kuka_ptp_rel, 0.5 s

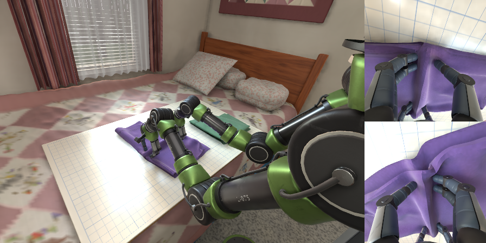R joints -15 25 85 -10 -71 -164, 662 -85 35, 1 1 -100, -100 1 -1, 31, tips 0 -25 145, 12 24 146, -12 23 146. L joints -15 24 86 -14 -72 -159, 656 92 34, 1 0 -100, 99 11 1, 33, tips 0 27 145, 12 -23 146, -12 -23 145. Torso joints 472. Base. Camera 133 470 614, 56 -63 -53, -70 -70 9

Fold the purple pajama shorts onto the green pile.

R: PTP_REL {A1 -0.10, A2 0.04, A3 0.09, A4 -0.06, A5 -0.14, A6 0.08}
R: GRIP(1.0)
R: SET_thumb({thumb_x 0.0, thumb_y 26.6, thumb_z -9.1})
R: SET_index({index_x 0.0, index_y -21.0, index_z -6.1})
R: SET_middle({middle_x 0.0, middle_y -21.5, middle_z -6.1})
L: PTP_REL {A1 0.02, A2 0.00, A3 0.14, A4 0.02, A5 -0.12, A6 -0.05}
L: GRIP(0.3)
L: SET_thumb({thumb_x 0.0, thumb_y -23.7, thumb_z -8.7})
L: SET_index({index_x 0.0, index_y 21.4, index_z -6.2})
L: SET_middle({middle_x 0.0, middle_y 19.6, middle_z -6.2})
